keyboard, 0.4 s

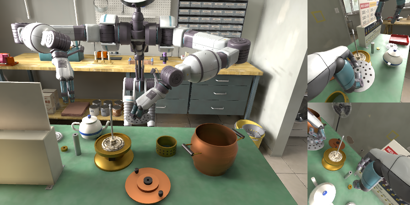R -370 390 859, 0 100 0, 32 0 -95, 41, tips 22 27 153, 30 88 155, 5 88 155. L -62 496 868, -30 93 22, 59 -1 81, 7, tips 24 -38 133, 26 -76 135, 9 -56 78. Base. Camera 1482, 1 43 90, 100 -2 0

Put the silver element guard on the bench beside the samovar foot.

L> a1 f80 w32 e1 x7
